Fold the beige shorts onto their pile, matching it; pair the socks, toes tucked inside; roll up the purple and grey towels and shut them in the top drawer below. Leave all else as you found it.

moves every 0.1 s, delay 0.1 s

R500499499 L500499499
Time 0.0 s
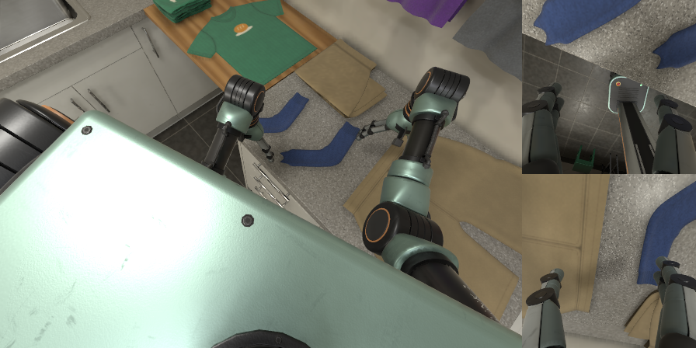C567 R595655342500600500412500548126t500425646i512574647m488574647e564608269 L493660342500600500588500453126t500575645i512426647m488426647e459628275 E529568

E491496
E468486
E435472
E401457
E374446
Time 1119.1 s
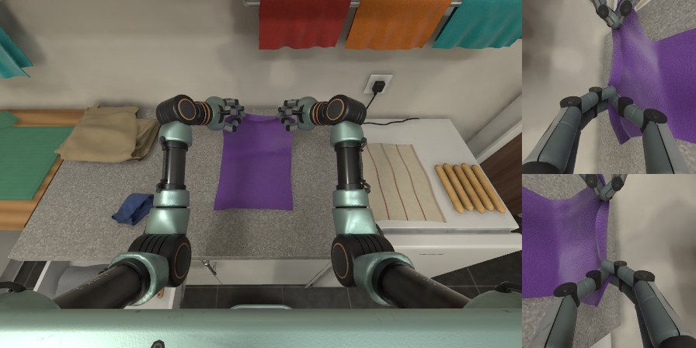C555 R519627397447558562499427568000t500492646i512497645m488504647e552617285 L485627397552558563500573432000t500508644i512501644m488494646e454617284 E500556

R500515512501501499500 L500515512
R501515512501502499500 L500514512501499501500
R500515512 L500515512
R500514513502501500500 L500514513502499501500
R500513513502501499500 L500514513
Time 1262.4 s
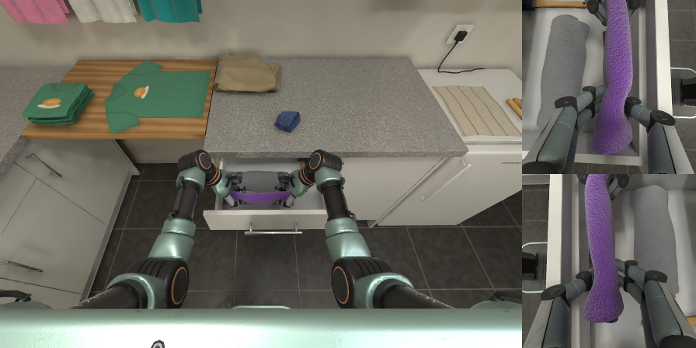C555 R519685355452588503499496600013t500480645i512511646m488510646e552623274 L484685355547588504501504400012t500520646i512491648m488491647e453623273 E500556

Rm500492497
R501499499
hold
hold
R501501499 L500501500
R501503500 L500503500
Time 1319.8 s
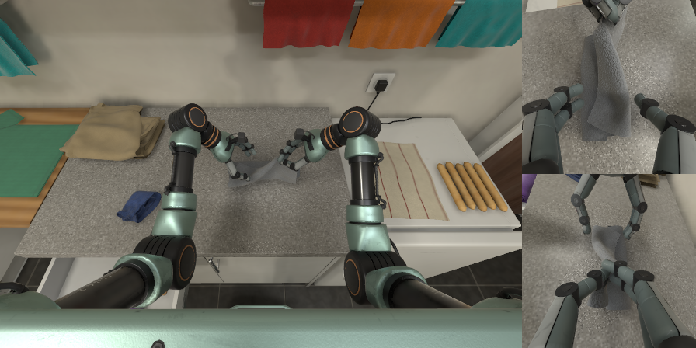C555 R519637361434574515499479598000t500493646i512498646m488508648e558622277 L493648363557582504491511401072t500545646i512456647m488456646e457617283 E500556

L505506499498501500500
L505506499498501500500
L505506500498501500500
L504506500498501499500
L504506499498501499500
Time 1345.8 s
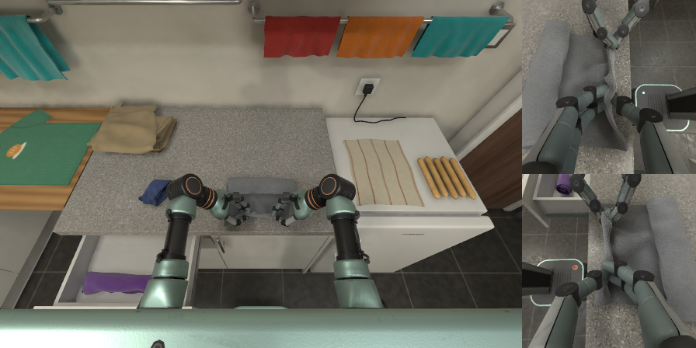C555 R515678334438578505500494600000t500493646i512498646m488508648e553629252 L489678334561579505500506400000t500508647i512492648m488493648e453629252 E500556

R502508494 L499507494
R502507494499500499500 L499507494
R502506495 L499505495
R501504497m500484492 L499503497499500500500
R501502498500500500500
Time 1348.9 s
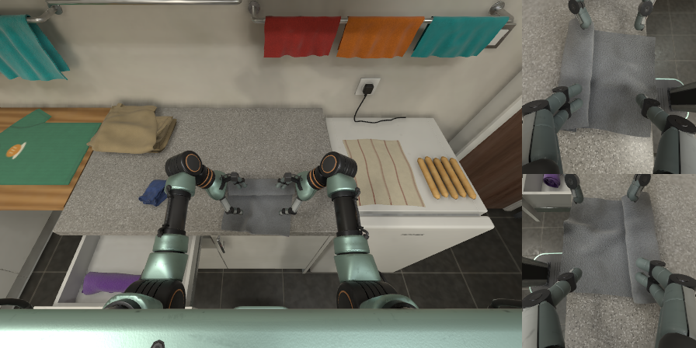C555 R520671349446584505500494600076t500452645i512546647m488546647e553626267 L484671349554584505500506400076t500547646i512454647m488454646e452625267 E500556

R503498523500500496500 L498498523501499504500
R503499523500501496500 L497499523501499504500
R503501522500501496500 L498500522500500504500
R502502520501500496500 L498502520500500504500
R502502517501500497500 L499502517501500503500
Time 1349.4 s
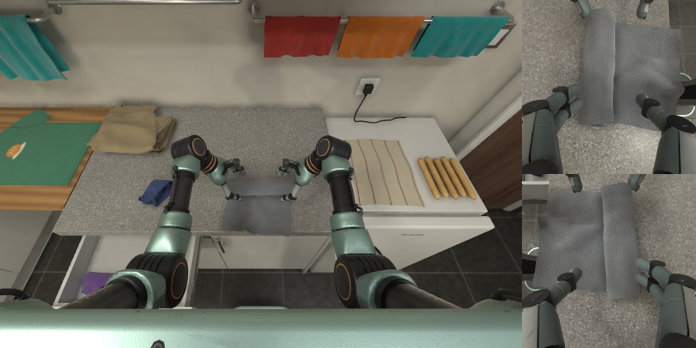C555 R521671361452587505500494600076t500452645i512546647m488546647e553621279 L483671361548587506500506400076t500547646i512454647m488454646e453620279 E500556

R501502511500500497500 L499502511501500503500
R501501505 L500500505
hold
hold
hold
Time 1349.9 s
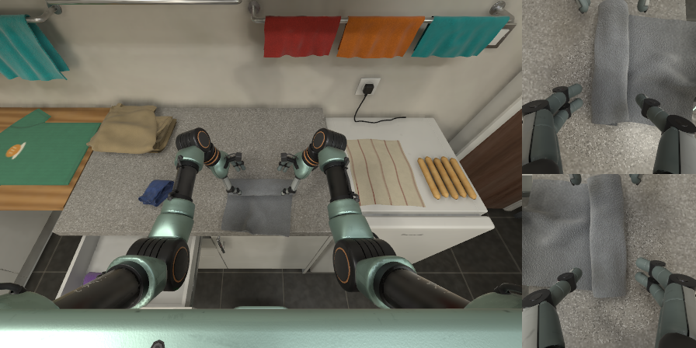C555 R522672365455589505499494600076t500452645i512546647m488546647e553619282 L483672365545589506500507400076t500547646i512454647m488454646e453619281 E500556

hold
hold
B495500500
B483501500
B467503499
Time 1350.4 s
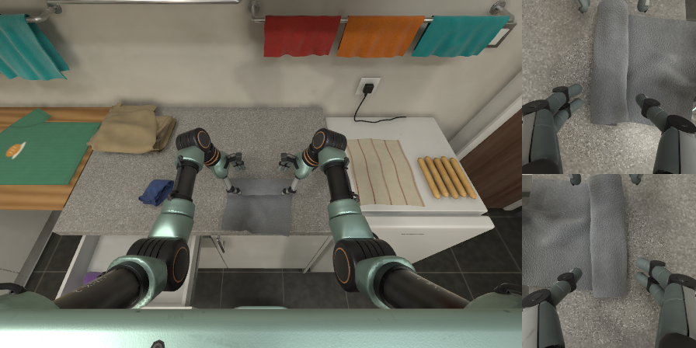C555 R522673364455589505499494600076t500452645i512546647m488546647e553619281 L483673364545589506500507400076t500547646i512454647m488454646e453618280 E500556

R499496493 B455504499
B452503499
B461502499
B476502499
hold
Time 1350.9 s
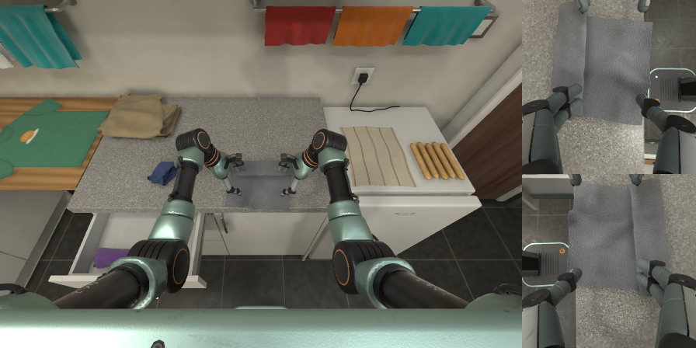C554 R522671368455589507499492600076t500452645i512546647m488546647e553619287 L483671368545589508500509400076t500548646i512454647m488454646e453619287 E500556

hold
hold
hold
hold
hold
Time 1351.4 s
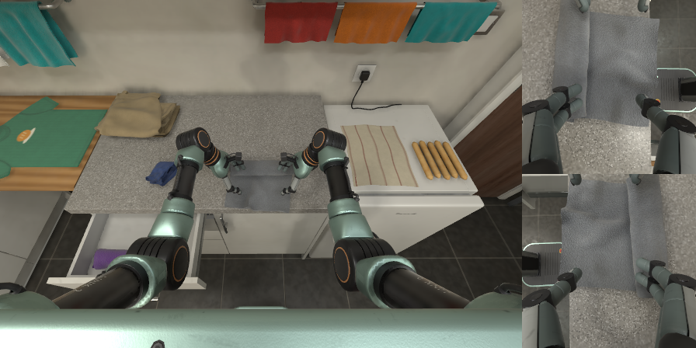C555 R522673364455589505499494600076t500452645i512546647m488546647e553619280 L483673364545589506500507400076t500548646i512454647m488454646e453619279 E500556

hold
hold
hold
hold
R499499496502500500500t500505500i500496500m500496500 L500499496502500500500t500496500i500504500m500504500
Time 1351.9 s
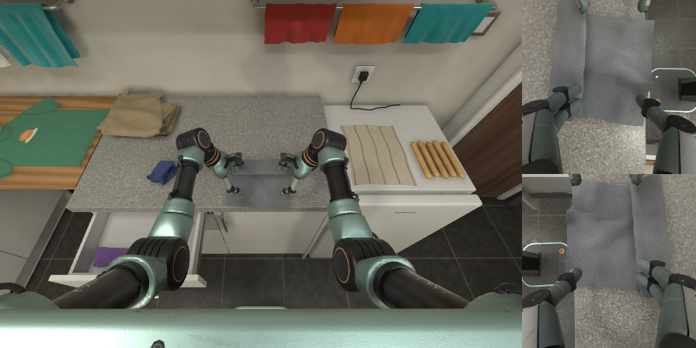C555 R522673365455589505499494600076t500452645i512546647m488546647e553619282 L483673365545589506500507400076t500548646i512454647m488454646e453618281 E500556

R498499490504500501500t500512500i500488500m500488500 L499499491504500499500t500488500i500512500m500512500
R496500486506500502500t500512500i500488500m500488500 L499500488506500498500i500512500m500512500
R496501486507499502500t500512500i500488500m500488500 L498502489507500498500t500489500i500512500m500512500
R496503487507499502500t500512500i500488500m500488500 L498503489507501498500t500488500i500512500m500512500
R496504488507499503500t500505500i500496500m500496500 L498503490507501498500t500488500i500511500m500511500
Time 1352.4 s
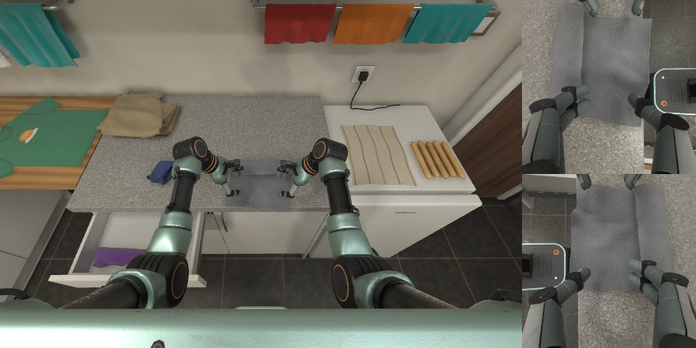C555 R520673361452587514499484599045t500469646i512531647m488531647e552623273 L482673362548587515500517401046t500532646i512469647m488469647e452623273 E500556

R496503488507499505500t500505499i500496499m500496499 L499503490507500498500t500495499i500504500m500504500
R496502486507498506500t500503500i500497500m500497500 L499503489507500499500t500497500i500503500m500502500
R497502485507498505500t500505500i500495500m500495500 L499502488508500499500t500495499i500503499m500503499
R496502486508499504500 L498502488508500498500t500489497i500508498m500508498
R496502487508499504500t500506498i500496499m500496499 L498502488507501498500t500498500i500502500m500502500
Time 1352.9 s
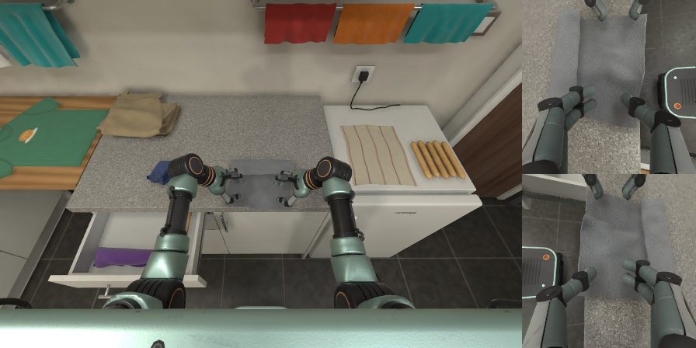C555 R518675354445580523498471596032t500475645i512524646m488524647e552627261 L481675357550583526500530405027t500521645i512478646m488477646e452627262 E500556

R496503487508499504500t500501500i500499500m500499500 L498503489507501498500t500503501i500499501
R496503487507499503500 L499503489508500498500
R496503487507499503500t500498501 L498502489508500498500
R496502487508499503500 L499502489507500498500
R496503486508499503500 L498502489507500498500
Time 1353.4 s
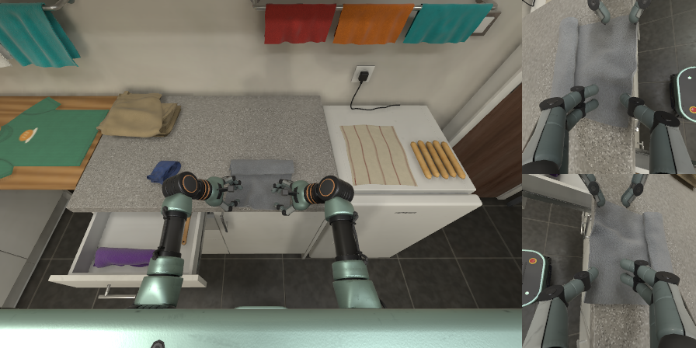C555 R516677348440573533499458591030t500476645i512523646m488524646e552629249 L481677352553577536500542409029t500524645i512477647m488477646e450629251 E500556

R497501489506499503500 L499501491506500499500
R498501492504499502500 L499501494504501499500
L500501497
hold
hold
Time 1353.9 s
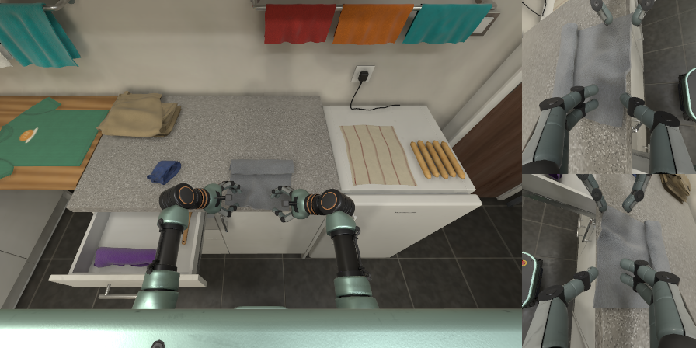C555 R515677345437569536499453588030t500476645i512523646m488524646e553629245 L480677349554574540500548412030t500524645i512477647m488477646e449630246 E500556

R500499499
Rt500495500i500504500m500504500 Lt500504500i500496500m500495500
R501501498 L500500498t500505500i500495500
R501504499i500504500 L500503498
R502507500m500502500 L501507497
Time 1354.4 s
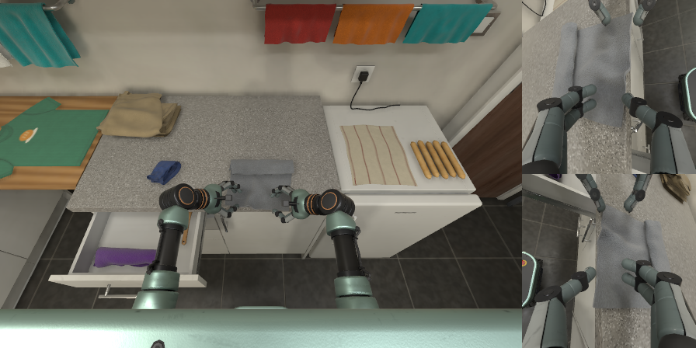C555 R515678345437569536499453588038t500472645i512527646m488527647e553629245 L480678349554574540500548412038t500528645i512473647m488473646e449630246 E500556

R502507500499501500500 L501508497499500500500
R502508499 L501509497
R502509499499500500500 L501509497499499500500
R502509499499500499500 L501509497499499500500
R501509499 L501509498499500500500
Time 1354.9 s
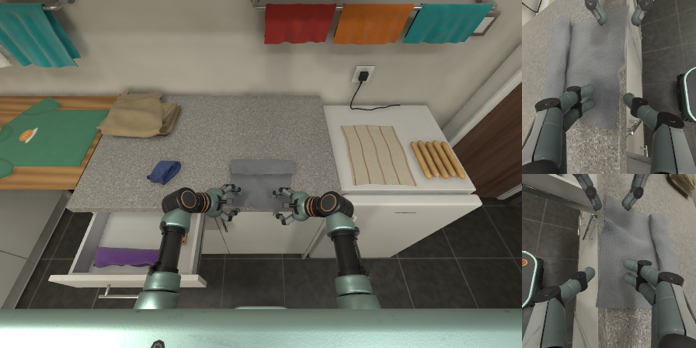C555 R516683346438570536499454589039t500471645i512528646m488528647e554629246 L481684348554574539501546411039t500529645i512472647m488473646e450630246 E500556

R500509499 L500509499
R500509499 L499508499
R500507500 L500507499
R500504499 L500504499
L500502499
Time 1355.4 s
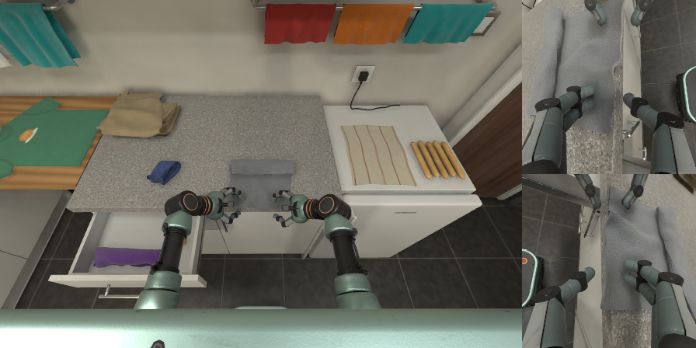C555 R516687346438570535499454589039t500471645i512528646m488528647e554629247 L481687348554575539501546411039t500529645i512472647m488472646e449630247 E500556

L500500499
R500500499
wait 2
R500500498501500500500m500499500 L500500498501500500500
R500500497503500500500 L500500496502500500500m500500501
R500501496504500500500 L500500493504500500500
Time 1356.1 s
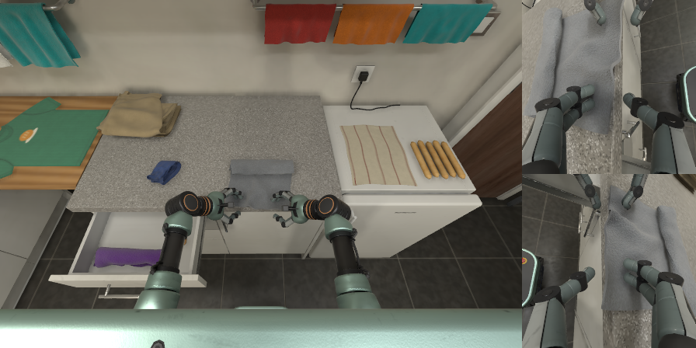C555 R516688345438570537499453588040t500471645i512528646m488529647e554629246 L481688347554574540501547412040t500529645i512472647m488471647e449630246 E500556

R500501494505500500500 L500500492506500500500
R500501494506500500500m500498500 L500501492506500500500m500501500
R500501494506500500500 L500501492506500500500
R500501494506500500500 L500502492506500500500m500501499
R500501495506500500500m500497500 L500502492506500500500
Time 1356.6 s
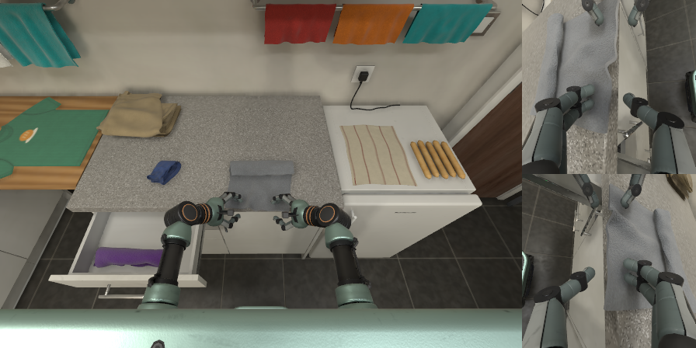C555 R516688343438566543499445583040t500471645i512528646m488529647e554629241 L481688345554570546500555416040t500529645i512472647m488471647e449630239 E500556

R500502495506500500500 L500501493506500500500m500501499
R500501495505500500500 L500500493505500500500
R500501496504500500500 L500500495504500500500m500502500
R500500497m500497499 L500500496503500500500
R500500498501500500500 Lm500501500
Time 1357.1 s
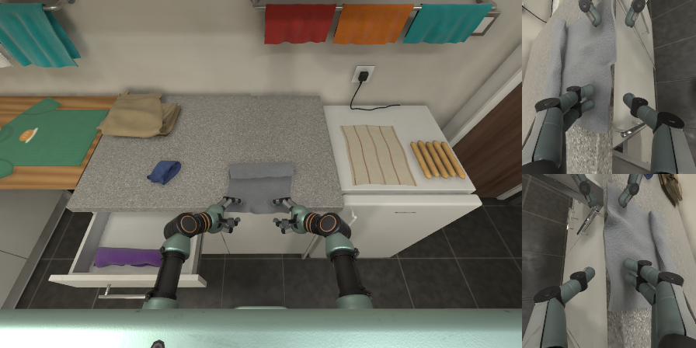C555 R516689342438562549499438578040t500471645i512528646m488529647e554629237 L481689342554566552500562422040t500529645i512472647m488472646e450629234 E500556

L500500499
hold
hold
hold
hold
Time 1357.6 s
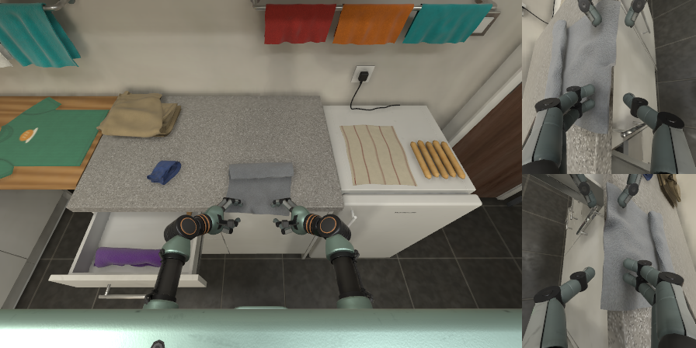C555 R516689342438562549499437578039t500471645i512528646m488528646e554629237 L481689342554565553500563422039t500529645i512472647m488472646e450629234 E500556

hold
hold
R500501500507500501500t500505500i500495500m500495500 L500499500503500500500t500495500i500505500m500505500
R500502501514500501500 L500499501506500500500t500496499i500504499m500503499
R500503501518500500500t500501500i500499500m500499500 L500500501507500500500t500497500i500503500m500503500
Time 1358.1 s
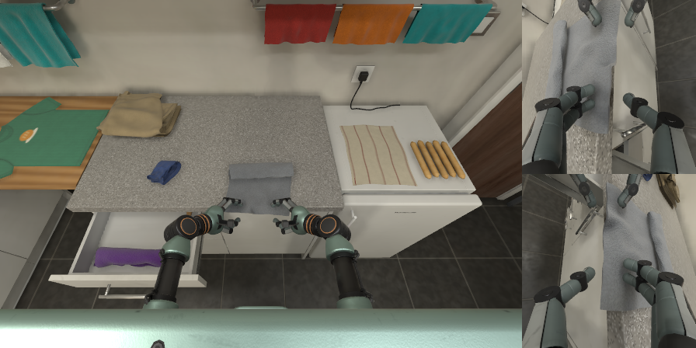C555 R516689342438558553500432574035t500474645i512526646m488526646e555629235 L481689342554564555500565424035t500527645i512474647m488474646e450629233 E500556

R500502501518500500500t500506498i500495499m500494499 L500500501507500500500t500496499i500503499m500503499
R500502502516500500500t500503500i500498500m500498500 L500500500507500500500t500491497i500507498m500507498
R500502502514500500500t500508498i500494499m500495499 L500500500506500500500t500499500i500501500m500501500
R500502501511501500500t500498501i500501501m500500501 L500500500505499500500t500495499i500504499m500504499
R500502500508501500500 L500500499504499500500t500504502i500497501m500499501
